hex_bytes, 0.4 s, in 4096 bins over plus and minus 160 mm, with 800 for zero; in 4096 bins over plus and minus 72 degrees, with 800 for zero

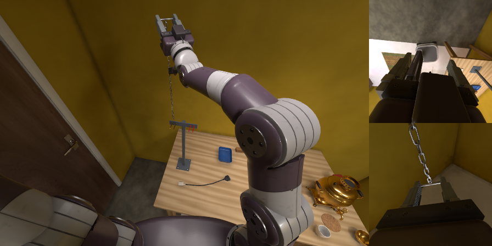R -59 83 574, -37 -47 80, -91 0 -42, 49. L -489 617 104, 0 100 0, 29 0 96, 94. Base. Camera 1863, 0 70 72, 100 0 0

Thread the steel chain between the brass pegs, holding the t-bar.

95A80B75F800800800982800800800800800800000800800800
